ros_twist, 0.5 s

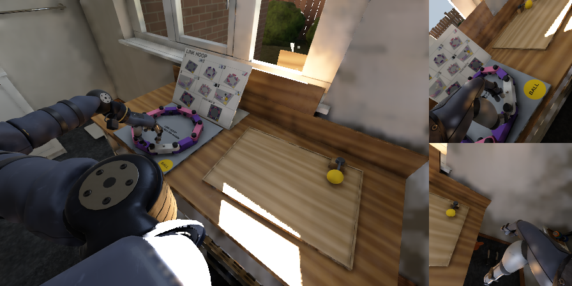R 500 -97 1061, 0 0 -100, 100 0 0, 96, tips 15 -12 123, 21 106 124, 4 106 125, -13 107 122, -28 104 102. L 182 638 808, 0 0 -100, -99 12 0, 32, tips 15 -23 125, 24 -70 126, 6 -69 125, -10 -42 60, -22 -40 53. Head 56 43. Camera 97 68 1285, 41 60 -68, 83 -56 0

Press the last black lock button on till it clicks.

right_twist: {linear: {x: 0.000, y: 0.000, z: 0.000}, angular: {x: 0.00, y: 0.00, z: 0.00}}
right_gripper: {position: 0.096}
right_thumb: {thumb_x: 0.000, thumb_y: 0.000, thumb_z: 0.000}
right_index: {index_x: 0.000, index_y: 0.000, index_z: 0.000}
right_middle: {middle_x: 0.000, middle_y: 0.000, middle_z: 0.000}
right_ring: {ring_x: 0.000, ring_y: 0.000, ring_z: 0.000}
right_little: {little_x: 0.000, little_y: 0.000, little_z: 0.000}
left_twist: {linear: {x: 0.041, y: -0.004, z: -0.012}, angular: {x: 0.00, y: 0.00, z: 0.00}}
left_gripper: {position: 0.032}
left_thumb: {thumb_x: 0.000, thumb_y: 0.000, thumb_z: 0.000}
left_index: {index_x: 0.000, index_y: 0.000, index_z: 0.000}
left_middle: {middle_x: 0.000, middle_y: 0.000, middle_z: 0.000}
left_ring: {ring_x: 0.000, ring_y: 0.003, ring_z: 0.010}
left_little: {little_x: 0.002, little_y: 0.004, little_z: 0.010}
head: {pan: 0.00, tilt: 0.00}
